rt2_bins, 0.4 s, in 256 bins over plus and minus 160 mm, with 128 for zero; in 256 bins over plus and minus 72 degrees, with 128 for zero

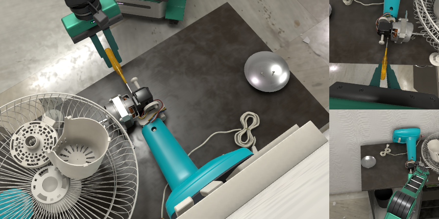R 975 154 38, 20 25 -95, 62 -78 -8, 17. Camera 1404 371 901, -34 -6 -94, -17 98 0

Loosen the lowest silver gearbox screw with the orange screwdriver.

0 125 130 126 83 94 136 239
